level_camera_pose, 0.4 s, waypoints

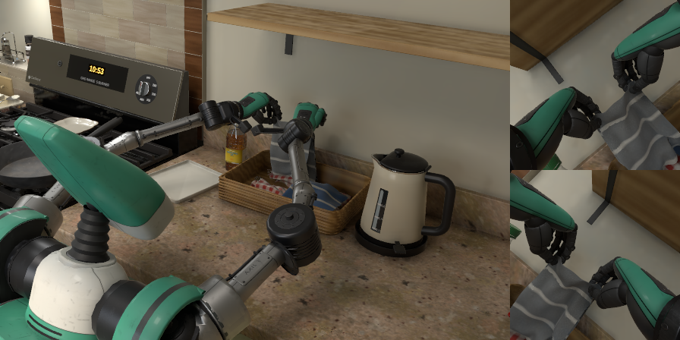R 165 514 1416, 25 65 72, 16 -76 63, 0, tips 18 46 121, 21 60 126, 4 58 123, -12 54 122, -28 57 109. L 78 516 1473, 56 65 51, -52 76 -40, 0, tips 15 -43 123, 22 -58 125, 4 -56 125, -12 -52 122, -27 -53 109. Base. Camera 1638, 2 42 91, 100 -4 0
R541629604525565572516424563000t500500500i500500500m500500500r500500500l500500500 L520629618556565551448576460000t500500500i500500500m500500500r500500500l500500500 B500500500

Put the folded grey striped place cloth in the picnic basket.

R528650584512585551528448581000t501520489i499481493m500497498r500501500 L506650598542585530437552443000t502486494i499511496m500505498r500499500
